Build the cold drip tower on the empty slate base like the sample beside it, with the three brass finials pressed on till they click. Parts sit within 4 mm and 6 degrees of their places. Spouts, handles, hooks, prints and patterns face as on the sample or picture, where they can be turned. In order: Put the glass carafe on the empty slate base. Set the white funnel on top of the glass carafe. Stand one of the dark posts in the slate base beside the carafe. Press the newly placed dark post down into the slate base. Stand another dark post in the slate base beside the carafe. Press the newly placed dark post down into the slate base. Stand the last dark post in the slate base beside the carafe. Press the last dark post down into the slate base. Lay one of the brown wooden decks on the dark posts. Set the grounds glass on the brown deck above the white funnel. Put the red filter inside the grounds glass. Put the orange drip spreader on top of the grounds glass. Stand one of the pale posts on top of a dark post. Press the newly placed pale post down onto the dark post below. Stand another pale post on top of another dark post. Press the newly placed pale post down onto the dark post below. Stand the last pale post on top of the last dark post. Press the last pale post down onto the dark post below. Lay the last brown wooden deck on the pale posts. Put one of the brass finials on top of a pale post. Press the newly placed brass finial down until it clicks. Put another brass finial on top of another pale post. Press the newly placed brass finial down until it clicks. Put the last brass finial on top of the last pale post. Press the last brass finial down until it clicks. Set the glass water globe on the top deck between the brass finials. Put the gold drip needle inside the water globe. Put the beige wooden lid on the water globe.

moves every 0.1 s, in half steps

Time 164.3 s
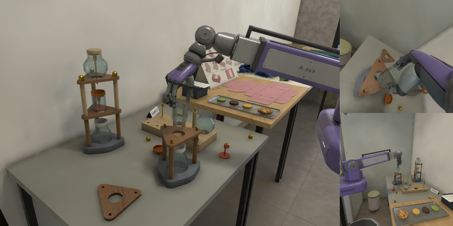C523 R514584452501600501420501440049t515515622i524578623m506578623r492528564l483531556e559537466

R494538465497492500500
R498524487499496501500
R501510499
hold
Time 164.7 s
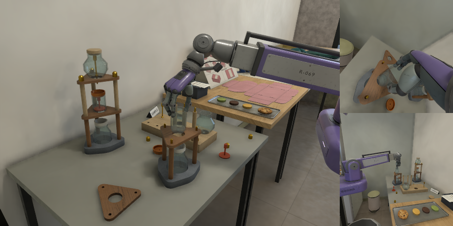C523 R514588448500600500421500438049t515515622i524578623m506578623r492528564l483531556e557542463

hold
R501498501
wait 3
R501502499
R498508496
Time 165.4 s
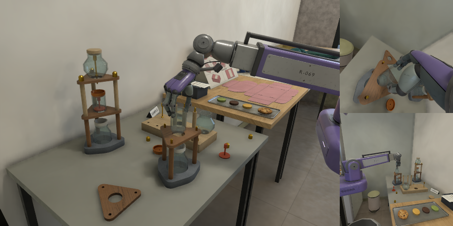C523 R514589448500600500421500438049t515515622i524578623m506578623r492528564l483531556e557543463

R498516496
R499518499
R501518501
R501516501t501511499i499494500m500493499
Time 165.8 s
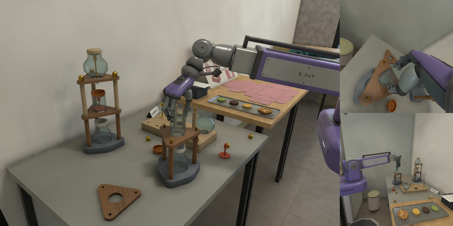C523 R513593448500600500421500438049t515515622i524578623m506578623r492528564l483531556e557546462

Rt500504500i500498500m500498500
Rt500499500i500501500m500501500r500500499
R501502501r500500501
Rt500499500i500501500m500501500r499500500
Rt500499500i500501500m500501500r500500499
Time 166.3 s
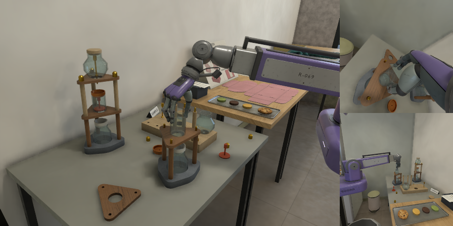C523 R513593448500600500421500438052t515513622i524580623m506580623r492528565l483531556e557547462

Rt500497500i500503500m500503500r500500499
Rt500493500i500507500m500507500r500500503l500500503
Ri500508500m500507500r499502508l500500508
Rt500497500m500505500r499502508l500500506
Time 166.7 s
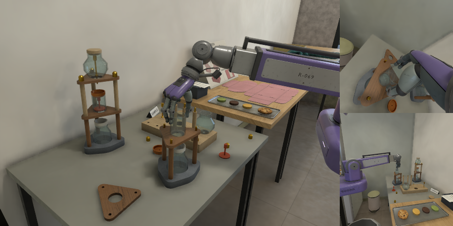C523 R513594448500600500421500438065t515507622i524586623m506586623r492528568l483530560e557547462

Rr500501504l500501509
Rr500501503
Rr500501503l500501505
Rr499501503l500502504
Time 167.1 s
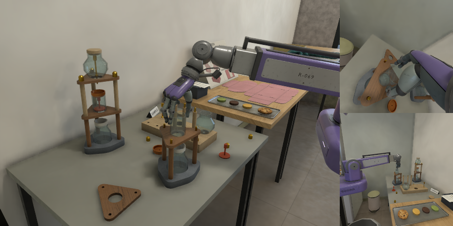C523 R513594448500600500421500438067t515506622i524589623m506588623r492531576l482531568e557547462

Rr499501502l500501502
Rl500501502
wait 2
R501486501l500500501
R500470503500502500500t500502500i500497500m500498500
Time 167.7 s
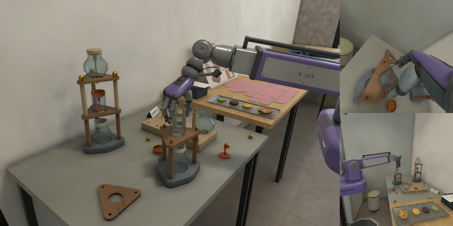C523 R513592448500600500421500438067t515506622i524589623m506588623r491532578l482532570e557546462

R492452512500508500500t500506500i500494500m500495500
R484442523500514500500t500509500i500491500m500492500
R473444538500522500500t500510500i500490500m500490500
R469450551500526500500t500508500i500489500m500489500
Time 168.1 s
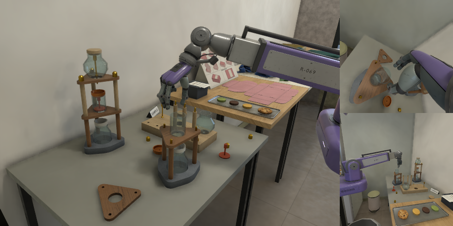C523 R509582453500600500415500448047t515516622i524578623m506578623r491532578l481532570e555538464

R468466561500528500500t500506500i500489500m500489500
R472480566500526500500t500505500i500495500
R479498567500522500500t500505500i500495500m500495500
R488514563500520500500t500506500m500496500
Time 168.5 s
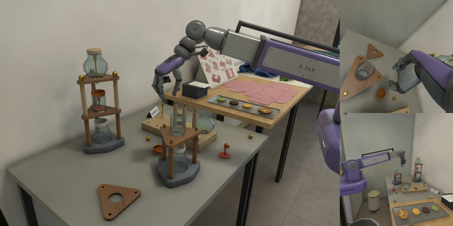C523 R504579466501600500407501463031t515523622i524569623m506569623r491532578l481532570e551534472

R504538555501516501500i500497500
R520560546501512501500t500502500i500499500m500499500
R542580531501504501500t500505498i500497499m500497499l501500500
R559588516500494500500t500502500i500499500m501500500l501500501
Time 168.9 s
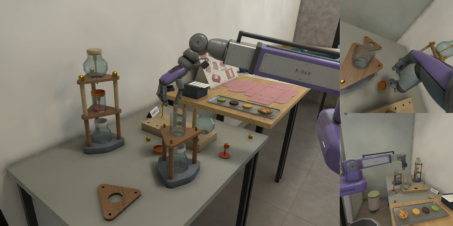C523 R509592474500600500405500468023t515528621i524565622m506565622r491531578l482532570e556543477

R565580506500486500500t500503499i500499500m500499500
R562564500500480500500t501506499i500498500m500497500r501499497l501500499
R559550500500472500500t500500501i500501500m500501500r501500500l500501501
R558542502500464500500t500498501
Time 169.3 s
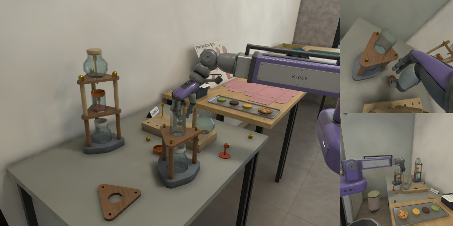C523 R521605474500600500411500453020t515530622i524565623m506565623r492531578l482532570e566555480

R560538506500460500500r500500501
R561536505500458500500
R560534506500458500500
R553528505500460497500
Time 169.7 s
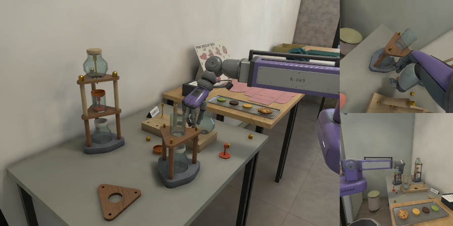C523 R533612475499600500428500430023t515528622i524567623m507567623r492531579l482533571e572561484

R550524505500460497500
R548522504500460497500
R550522505500460500500
R551522506500458500500
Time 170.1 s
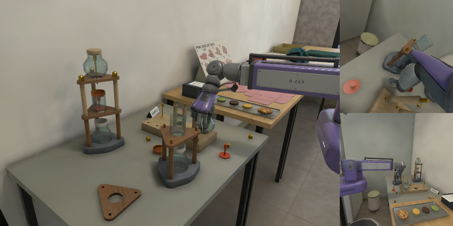C523 R542617475499600500450500413023t515528622i524567623m507567623r492531579l482533571e574565488

R551522506500458500500
R548522507500458497500
R548522507500460497500
R548520507500460497500
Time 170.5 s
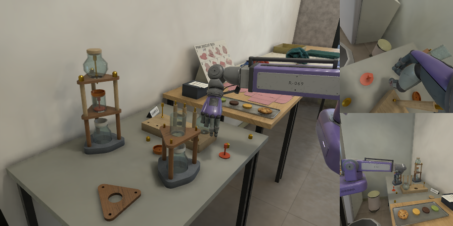C523 R552622476500600500477500403023t515528622i524567623m507567623r492531579l482533571e576569491

R550518505501460499500
R550518505501458499500
R548518507500458500500
R543518507500460500500
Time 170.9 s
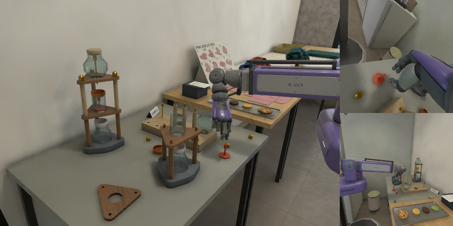C523 R562626477499600500506500400023t515528622i524567623m507567623r492531579l482533571e578572491

R528520505501474499500
R516522501
R507514501
hold
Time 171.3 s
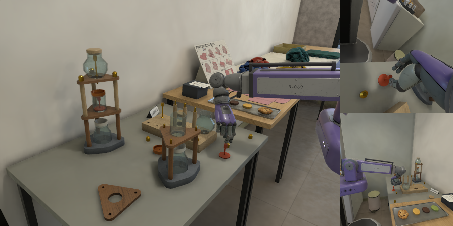C523 R565629478500600500514500401023t515528622i524567623m507567623r492531579l482533571e578575491

R501500501500500500500
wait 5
R500500500
hold
hold
R500498500
hold
hold
R501512501
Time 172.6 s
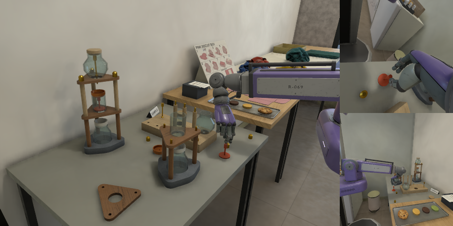C523 R564630477500600500514500401023t515528622i524567623m507567623r492531579l482533571e578575491

R501524501499498499500
R500532503
R500530503
R501518501
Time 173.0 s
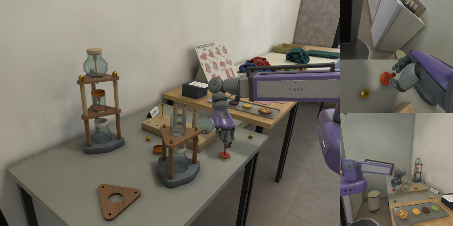C523 R564635478501600500515500401023t515528622i524567623m507567623r492531579l482533571e577580492

R503506500
hold
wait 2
Rt500505500i500498500m500497500
Rt500506500i500494500m500495500
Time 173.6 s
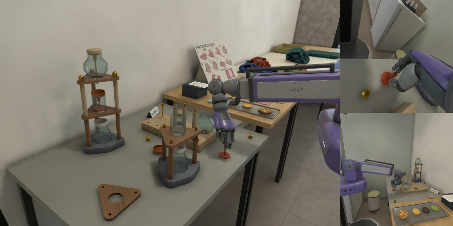C523 R565636478501600500515500401022t515529622i524566623m507566623r492531579l482533571e577581492

Rt500506500i500496500
Rt500505499i500496499m500495500
Rt500504500i500496499m500495500
Rt500502499i500499500m500499500r500500499l501500500
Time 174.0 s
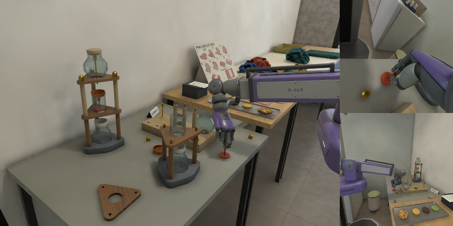C523 R565636478501600500515500401009t516536622i524560622m507560623r492531579l482533571e577581492

Rt500506498i499499500m499498499r500499497l501499498
Rt500505498r500499496l501499496
Rt500503499i500498500r500499496l501499496
Rm500497499r500499496l501499496
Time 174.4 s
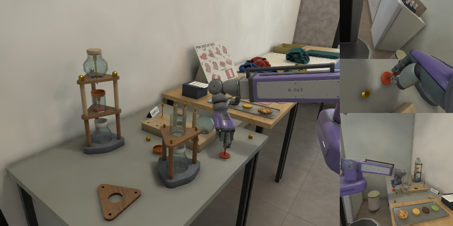C523 R565636478501600500515500401007t516537621i523559622m506560623r492530575l482531567e577581492

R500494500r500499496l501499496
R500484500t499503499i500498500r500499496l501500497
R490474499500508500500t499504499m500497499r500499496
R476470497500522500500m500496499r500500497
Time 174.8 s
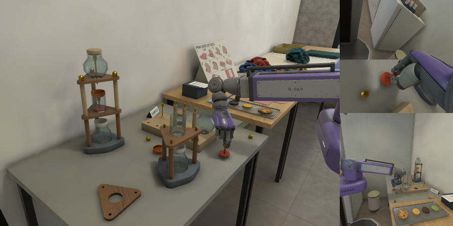C523 R564634478501600500513500401007t515537621i524558622m506560623r492529571l483531563e577579492

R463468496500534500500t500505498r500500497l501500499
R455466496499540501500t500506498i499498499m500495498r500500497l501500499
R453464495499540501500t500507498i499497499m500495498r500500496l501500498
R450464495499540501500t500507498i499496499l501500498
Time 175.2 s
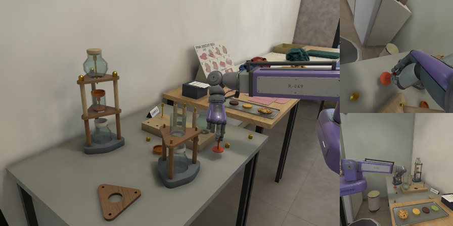C523 R555627477501600499488500401006t515538621i523558622m506559623r492529568l483531561e576574492

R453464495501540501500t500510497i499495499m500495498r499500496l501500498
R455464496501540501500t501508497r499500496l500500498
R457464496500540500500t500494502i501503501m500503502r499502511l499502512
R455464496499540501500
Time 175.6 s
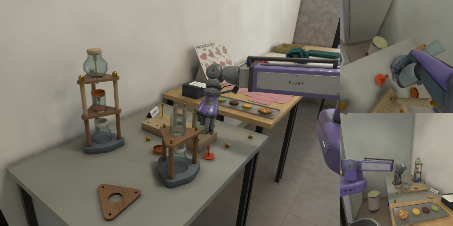C523 R546620476501600500461500408000t515544620i523556621m506555622r492529569l483531561e574568490

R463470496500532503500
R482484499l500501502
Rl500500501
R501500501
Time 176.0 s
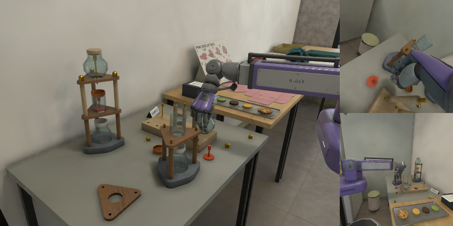C523 R541616475500600500448500414005t515538622i524558622m506558623r491531578l482532570e574565489

Rt500498500i500501500m500501500
R508504500500496500500t500495500i500504501m500505500
R517512499500488500500t500492500i500507501m500508500
R527522498500478500500t500492501i500507501m500507500
